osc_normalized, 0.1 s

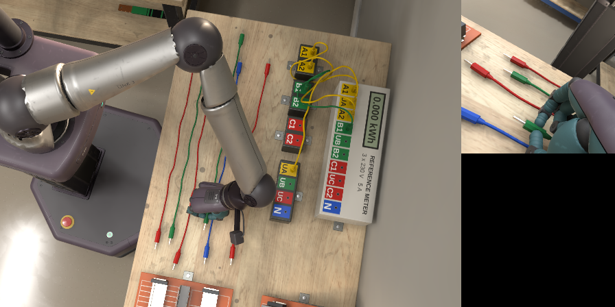R 426 -73 21, 3 -21 -98, -99 -11 0, 0, tips 18 35 107, 19 54 109, 7 43 68, -10 40 60, -21 39 54. Base. Camera 540 -175 1435, -7 19 -98, 96 28 -2

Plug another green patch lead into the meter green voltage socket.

[-0.001, 0.002, 0.007, 0.000, 0.000, 0.000, 1.00, 0.000, 0.000, 0.000, 0.000, 0.000, 0.000, 0.000, 0.000, -0.009, 0.000, 0.000, 0.000, -0.001, 0.004, -0.006, 0.000, 0.000, 0.000]
